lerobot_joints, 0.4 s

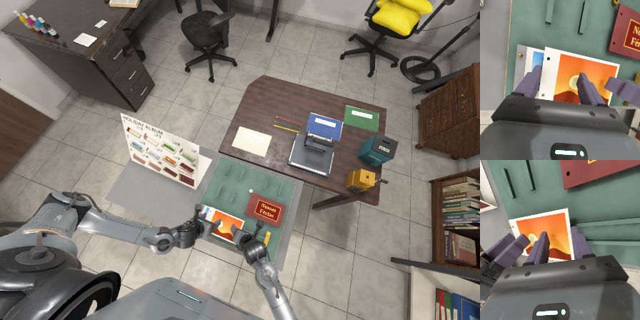R joints -23 12 -42 97 -3 -44 -132, 212 30 71, 25 41 -88, -1 -90 -43, 44. L joints 12 49 -97 106 28 -44 -105, 211 164 71, 42 -17 -89, -2 -98 18, 71. Torso joints 632. Base. Camera 212 20 979, 34 13 -93, 35 -94 0
{"right_j1.pos": -22.7, "right_j2.pos": 12.3, "right_j3.pos": -42.2, "right_j4.pos": 96.6, "right_j5.pos": -2.5, "right_j6.pos": -44.0, "right_j7.pos": -132.2, "right_grip.pos": 47, "left_j1.pos": 11.8, "left_j2.pos": 48.8, "left_j3.pos": -97.3, "left_j4.pos": 106.0, "left_j5.pos": 28.1, "left_j6.pos": -44.5, "left_j7.pos": -105.2, "left_grip.pos": 75, "t1.pos": 631.7, "forward.pos": 0.0, "left.pos": 0.0, "turn_left.pos": 0.0}

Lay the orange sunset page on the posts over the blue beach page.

{"right_j1.pos": -23.0, "right_j2.pos": 12.5, "right_j3.pos": -42.3, "right_j4.pos": 96.7, "right_j5.pos": -2.6, "right_j6.pos": -43.5, "right_j7.pos": -132.0, "right_grip.pos": 47, "left_j1.pos": 11.5, "left_j2.pos": 48.6, "left_j3.pos": -97.6, "left_j4.pos": 106.0, "left_j5.pos": 28.8, "left_j6.pos": -44.1, "left_j7.pos": -105.6, "left_grip.pos": 74, "t1.pos": 631.7, "forward.pos": -0.1, "left.pos": 0.1, "turn_left.pos": 0.0}
